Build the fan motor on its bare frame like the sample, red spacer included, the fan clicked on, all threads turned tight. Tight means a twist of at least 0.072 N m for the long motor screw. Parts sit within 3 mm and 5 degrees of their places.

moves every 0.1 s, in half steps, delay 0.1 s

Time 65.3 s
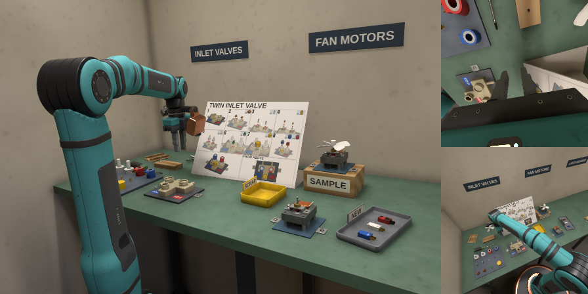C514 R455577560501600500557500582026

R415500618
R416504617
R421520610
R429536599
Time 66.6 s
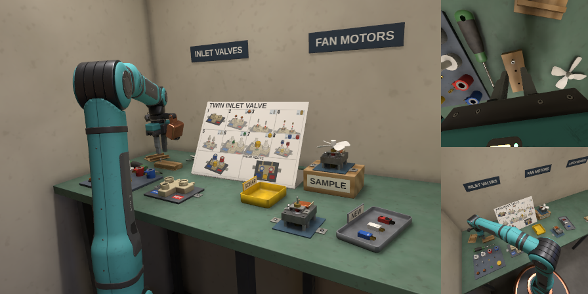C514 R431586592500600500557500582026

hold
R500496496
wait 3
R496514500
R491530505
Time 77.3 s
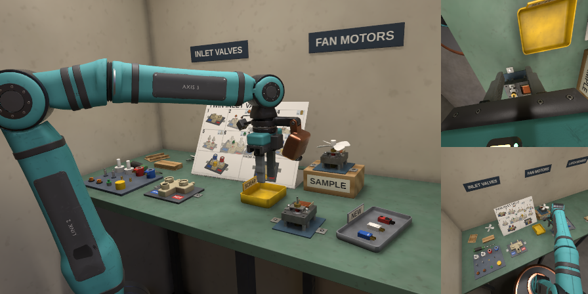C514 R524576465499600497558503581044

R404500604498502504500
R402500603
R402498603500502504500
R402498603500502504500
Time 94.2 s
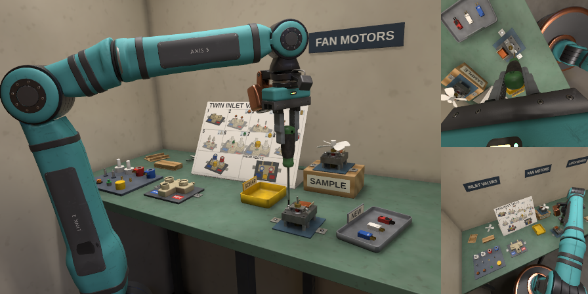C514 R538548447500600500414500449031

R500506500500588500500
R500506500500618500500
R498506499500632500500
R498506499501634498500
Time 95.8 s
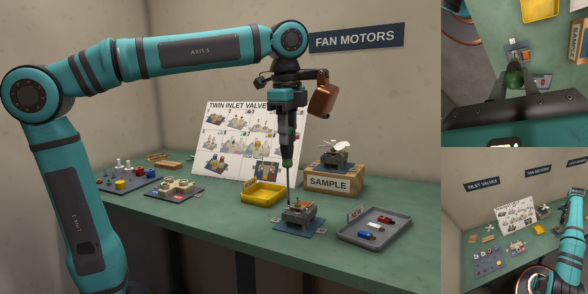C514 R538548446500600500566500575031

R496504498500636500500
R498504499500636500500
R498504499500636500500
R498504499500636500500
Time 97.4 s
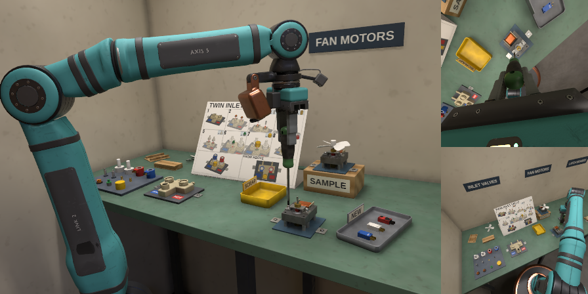C514 R538548446500600500535500406031

R498490499501412498500
R498494499501382498500
R498496499500370500500
R498498499500366500500
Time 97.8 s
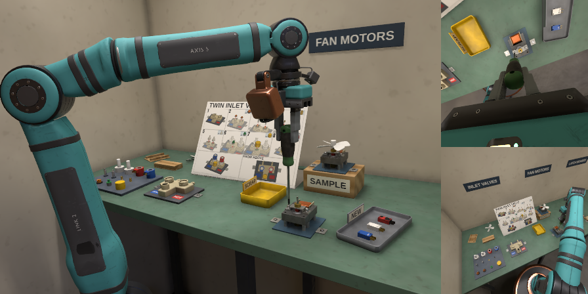C514 R538547446500600500576500436031

R498498499500366500500
R498498499500366500500
R498496499500366500500
R498496499500366500500
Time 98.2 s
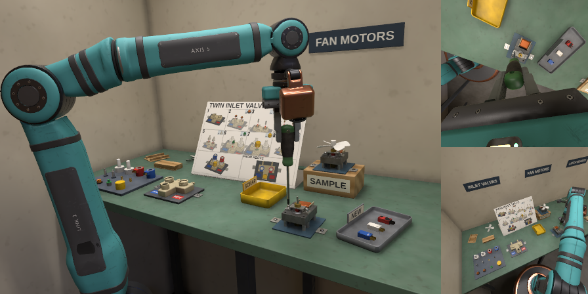C514 R538547446499600500599501510031

R498498499501366498500
R498498499501366498500
R498498499501366498500
R498496499500366500500
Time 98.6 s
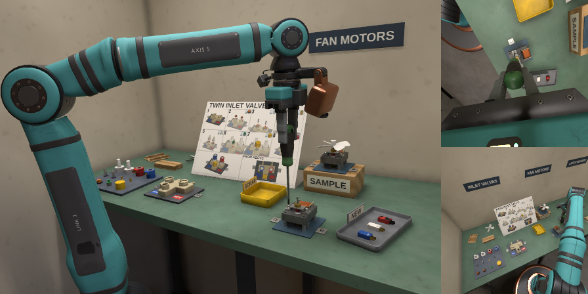C514 R538547446500600500562500579031

R498498499500364500500
R497498501500364500500
R496498500500366500500
R496496500500366500500
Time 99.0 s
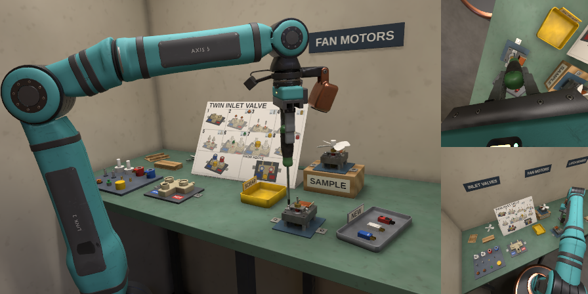C514 R538547447500600499485501599031

R496496498502366501500
R498498499502366501500
R498498499502366501500
R498498499500364500500
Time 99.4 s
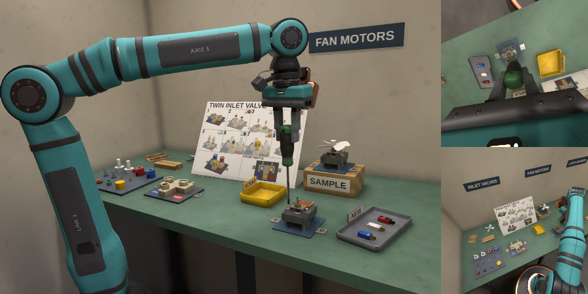C514 R538547447500600500419500558031

R496496498500364500500
R496496500500366500500
R496498500500368500500
R498504499500402500500
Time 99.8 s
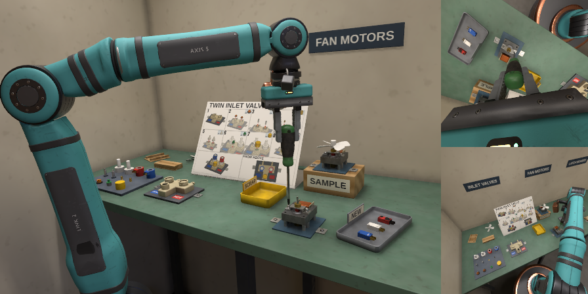C514 R538547447500600500402500481031

R498510499
R498510499500516500500
R498506499500576500500
R498504499500614500500
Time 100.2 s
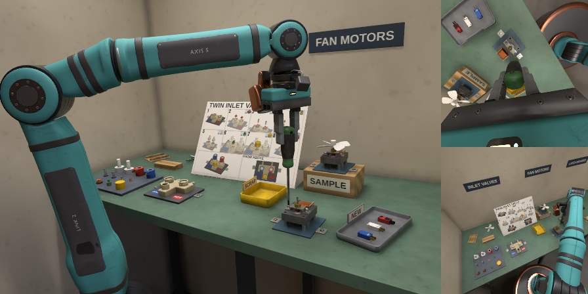C514 R538548447500600500409500459031

R500504500500630500500
R498504499500636500500
R498504499500638500500
R498504499500638500500
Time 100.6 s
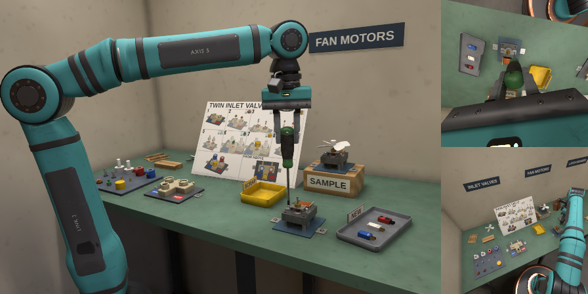C514 R538548447500600500406500533031

R498504499500636500500
R498504499500636500500
R498504499500636500500
R498504499500636500500
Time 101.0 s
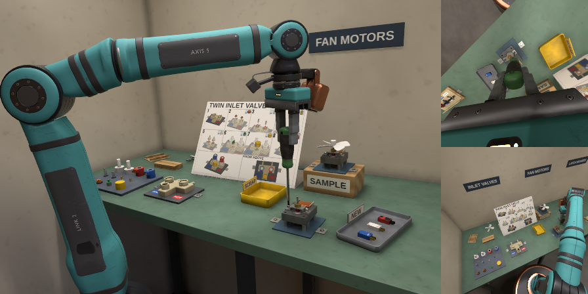C514 R538548446500600500458500591031

R498504499500636500500
R498504499500638500500
R498504499500638500500
R498504499500638500500
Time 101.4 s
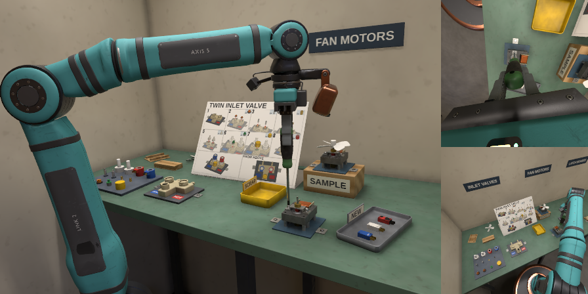C514 R538548446500600500537500593031

R498504499500636500500
R498504499500636500500
R496504498500636500500
R496504498500638500500
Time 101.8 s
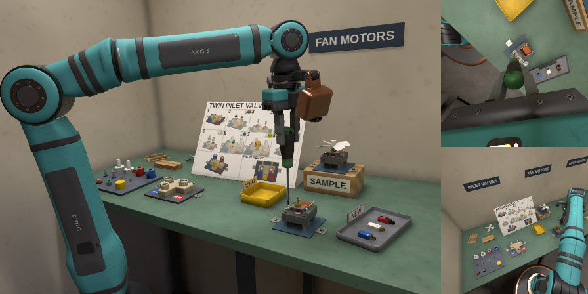C514 R538548446500600500593500538031

R498504499500638500500
R498504499500636500500
R498504499500636500500
R498504499500636500500
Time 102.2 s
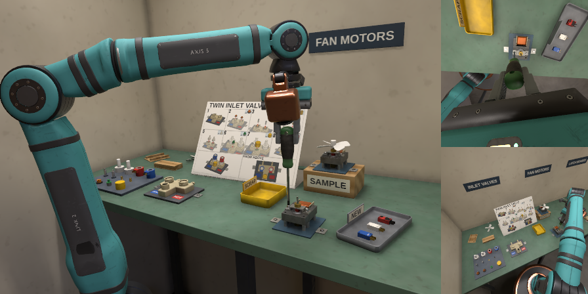C514 R538548446500600500591500459031

R498504499500636500500
R498504499500610500500
R498504499500566500500
hold
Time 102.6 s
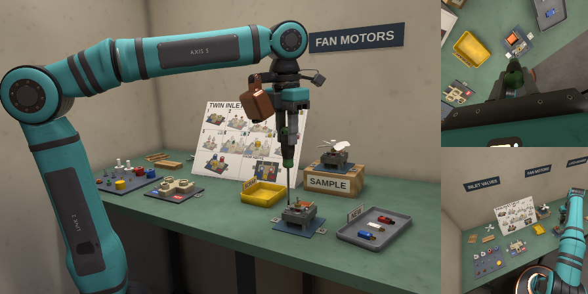C514 R538548446500600500541500409031

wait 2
R498502499
R498496499
R498490499500494500500
R498488499500456500500
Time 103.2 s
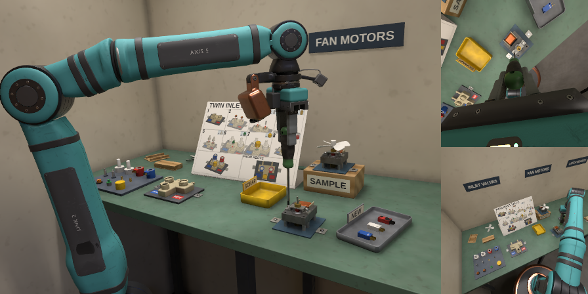C514 R538548446500600500535500406031

R498490499500412500500
R498494499500382500500
R498498499500370500500
R498498499500366500500
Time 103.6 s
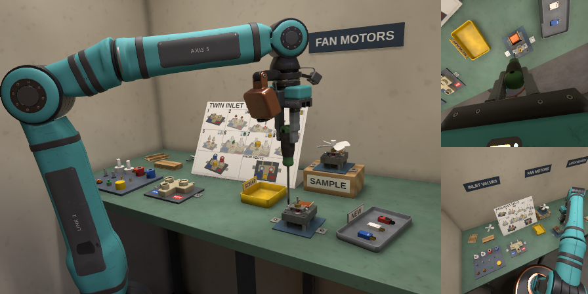C514 R538547446500600500570500428031

R498498499500366500500
R498496499501366498500
R498496499501366498500
R498496499501366498500
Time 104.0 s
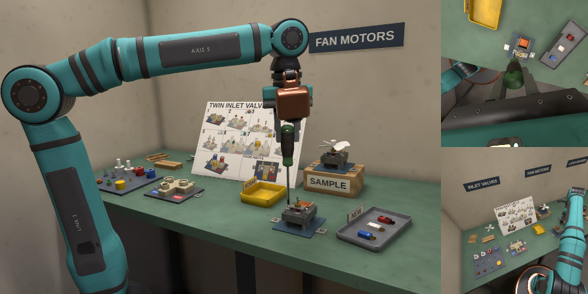C514 R538547446499600500600501500031

R498498499500366500500
R498498499500366500500
R498498499500364500500
R498498499500364500500
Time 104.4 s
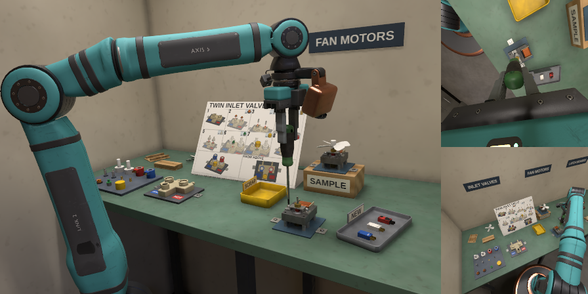C514 R538547446500600500569500572031

R498498499501366498500
R497498501501366498500
R496496500500366500500
R496496500500366500500
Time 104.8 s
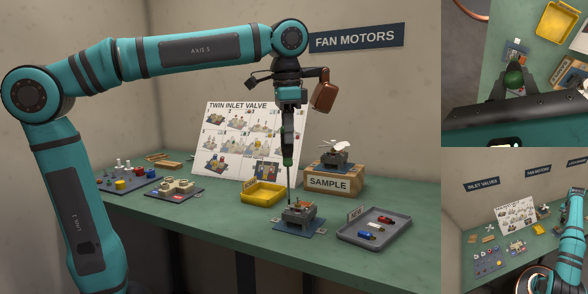C514 R538547446500600500496500600031

R498496499500366500500
R498498499502364501500
R498498499500364500500
R496498498500366500500
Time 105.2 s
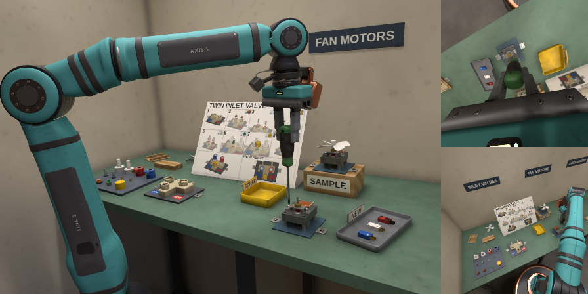C514 R538547447500600500425500566031

R496498500500366500500
R496498500500366500500
R498498499499368502500
R498502499500402500500
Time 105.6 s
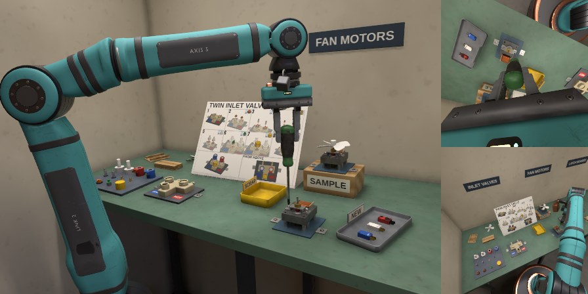C514 R538547447500600500400501491031

R498508499
R498510499500516500500
R498506499500574500500
R500504500500614500500
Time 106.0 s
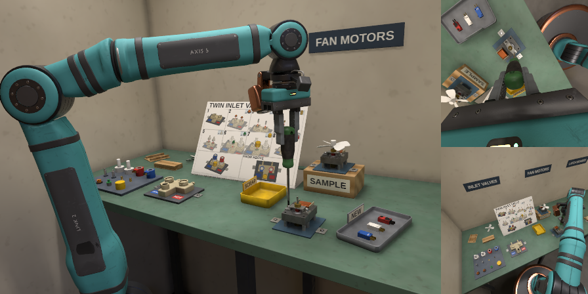C514 R538548447500600500411500454031

R498502499500630500500
R498502499500636500500
R498502499500636500500
R498502499500636500500
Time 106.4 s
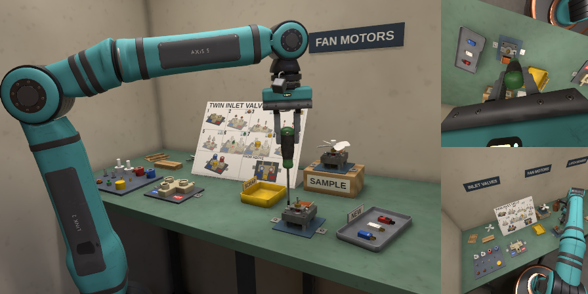C514 R538548447500600500403500523031

R498502499500636500500
R498502499500638500500
R498502499500638500500
R498502499500638500500
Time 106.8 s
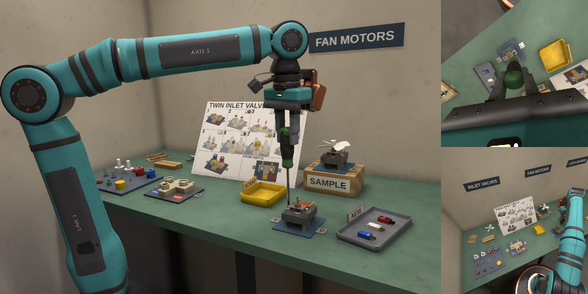C514 R538548446500600500449500586031

R498502499500636500500
R496502498500636500500
R496502498500636500500
R496502498500636500500
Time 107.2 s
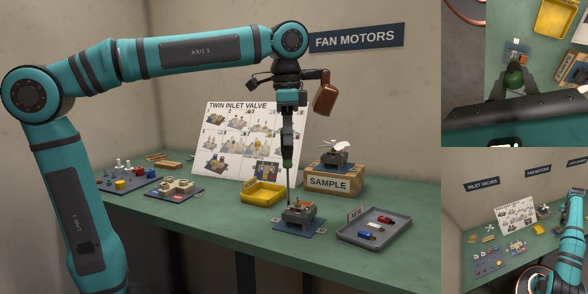C514 R538548446500600500527500596031

R498502499500638500500
R498502499500638500500
R498502499500638500500
R498502499500636500500
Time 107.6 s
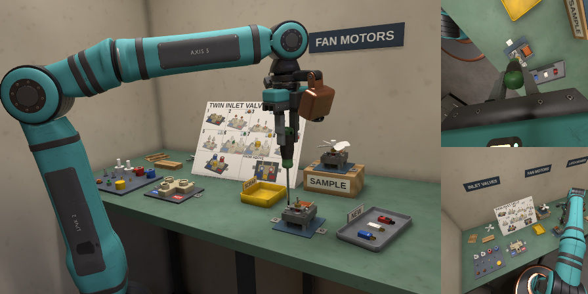C514 R538548446500600500589500547031

R498502499500636500500
R498502499500636500500
R497502501500636500500
R497502501500636500500
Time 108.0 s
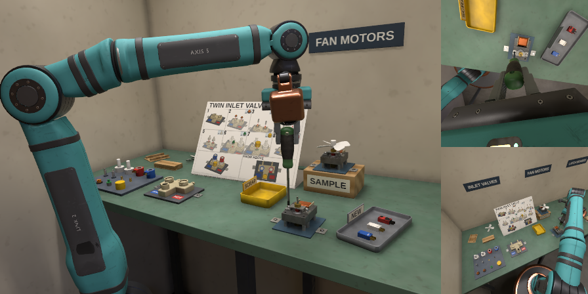C514 R538548446500600500595500468031

R498502499500636500500
R498502499502610501500
R498502499502566501500
hold
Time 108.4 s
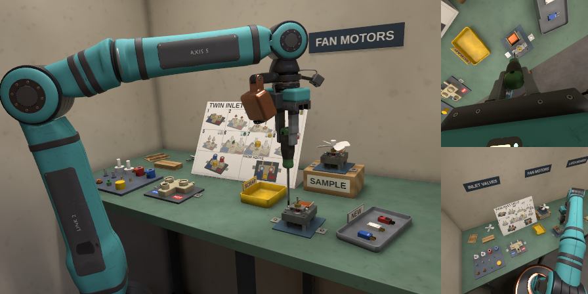C514 R538548446500600500546500411031

hold
hold
R498502499500502500500
R498496499
R498490499500494500500
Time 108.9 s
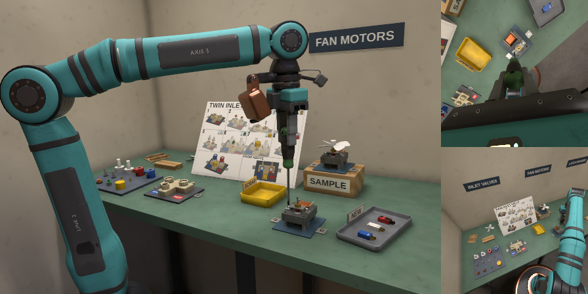C514 R538548446500600500535500406031

R498488499500456500500
R498490499500412500500
R498494499500382500500
R498498499500370500500
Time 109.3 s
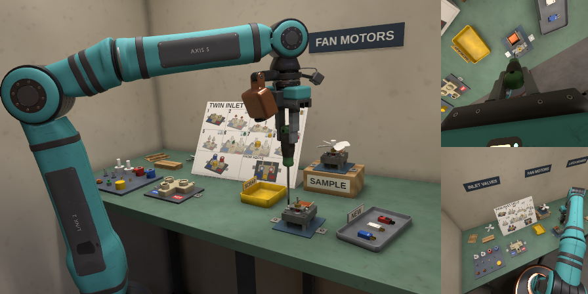C514 R538547446499600500562500422031

R498498499501366498500
R498498499501366498500
R498496499501366498500
R498496499500366500500
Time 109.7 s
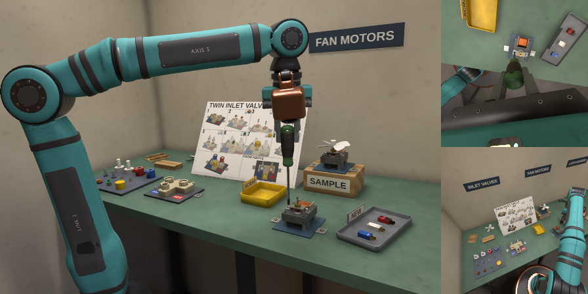C514 R538547446500600500600500490031

R498498499500366500500
R498498499500366500500
R498498499501364498500
R498496499501364498500
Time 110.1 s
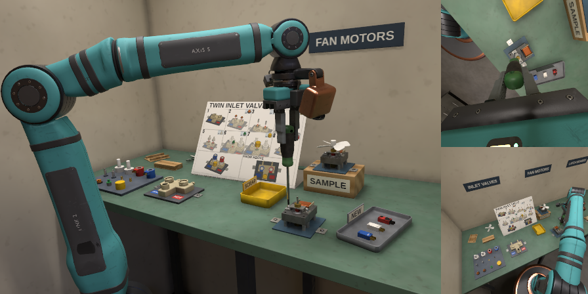C514 R538547446499600500576501565031

R497496501501366498500
R497498501500366500500
R496498500500366500500
R496498498500366500500
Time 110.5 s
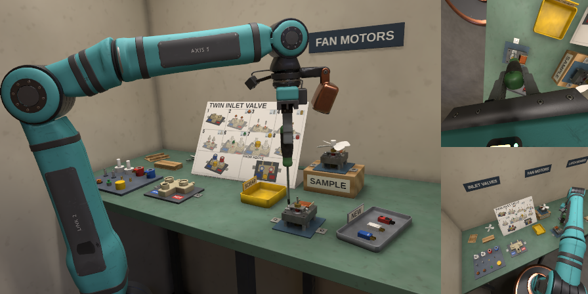C514 R538547447500600500506500600031

R496496498500366500500
R498496499500364500500
R497498501500364500500
R497498501502366501500
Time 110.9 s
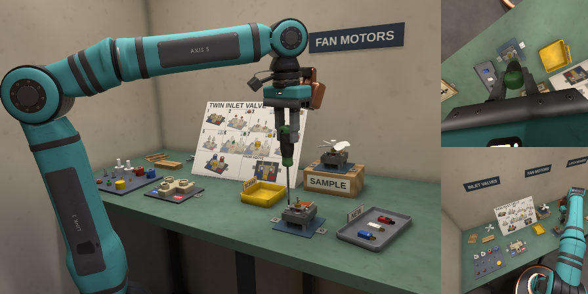C514 R538547446500600499432501573031

R498498499502366501500
R498498499500366500500
R496498498500366500500
R496498498500368500500
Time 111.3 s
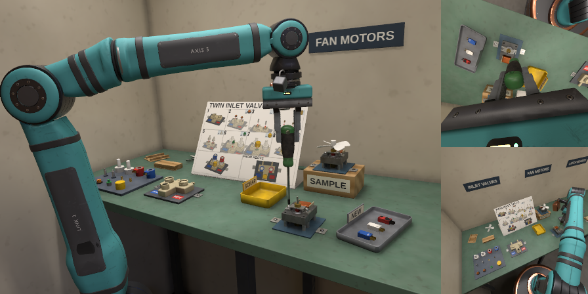C514 R538547447500600500400500501031

R496502498500402500500
R498508499
R498510499500516500500
R498506499500574500500
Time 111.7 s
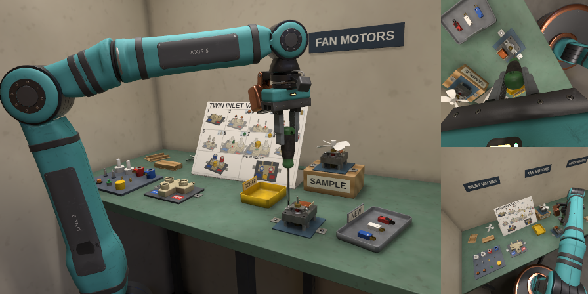C514 R538548446500600500412500452031

R500504500500614500500
R500502500500630500500
R498502499500636500500
R498502499500636500500
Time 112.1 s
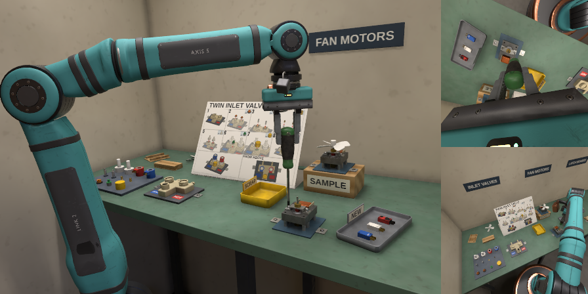C514 R538548447500600500401500513031

R498502499500636500500
R498502499500636500500
R498502499500638500500
R498502499500638500500
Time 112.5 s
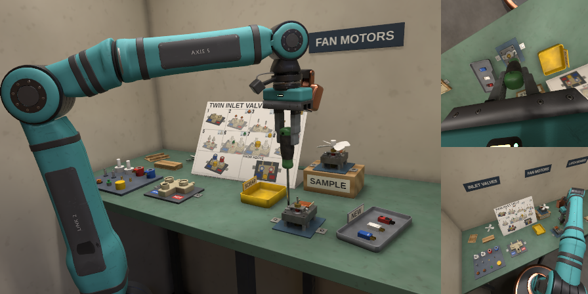C514 R538548446500600500441500581031

R498502499500638500500
R498502499500636500500
R498502499500636500500
R496502498500636500500
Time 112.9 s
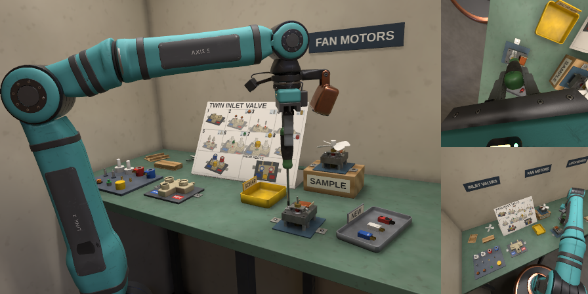C514 R538548446500600500518500598031

R498502499500636500500
R498502499500636500500
R498502499500638500500
R497502501500638500500
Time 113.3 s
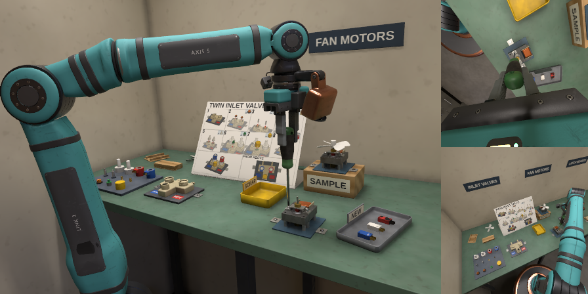C514 R538548446500600500583500556031

R497502501500638500500
R497502501500636500500
R498502499500636500500
R498502499500636500500
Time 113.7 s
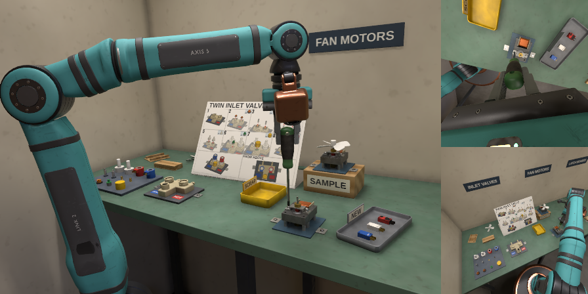C514 R538548446500600500598500478031

R498502499500636500500
R498502499500636500500
R498502499500610500500
R498502499500566500500
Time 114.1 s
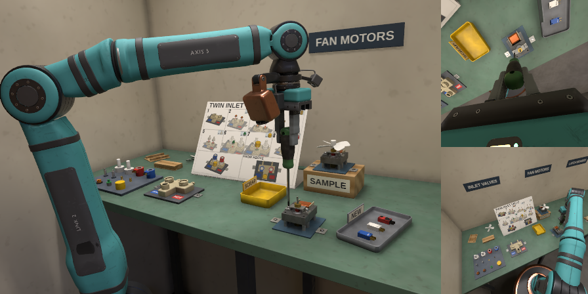C514 R538548446500600500552500415031

hold
hold
hold
hold
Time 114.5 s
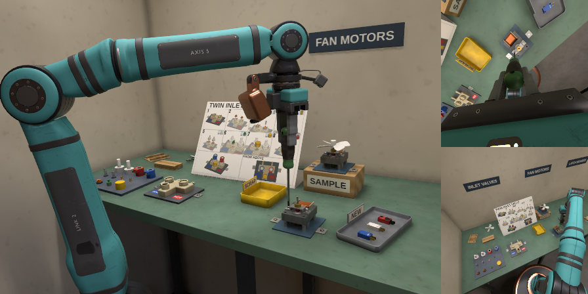C514 R538548446500600500535500406031

R498496499
R498490499500494500500
R498488499500456500500
R498490499500414500500
R496494498500382500500
R498498499500370500500
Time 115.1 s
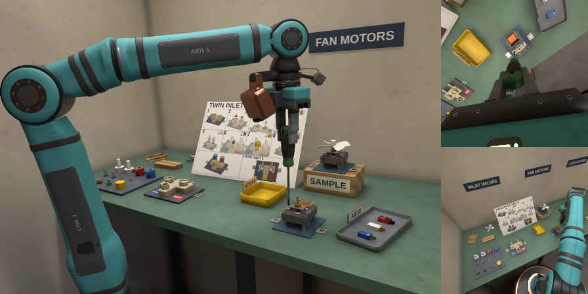C514 R538547446500600500555500417031

R498498499501366498500
R498498499501366498500
R498496499500366500500
R498496499500366500500
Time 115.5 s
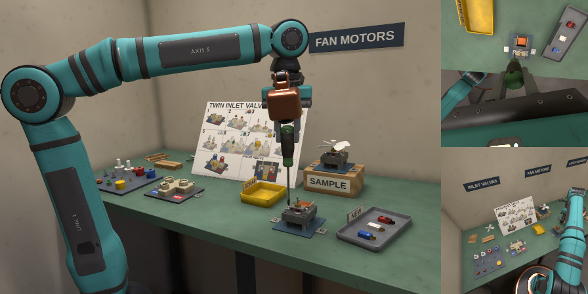C514 R538547446500600500598500480031

R498498499500366500500
R498498499501366498500
R498498499501364498500
R498496499501364498500
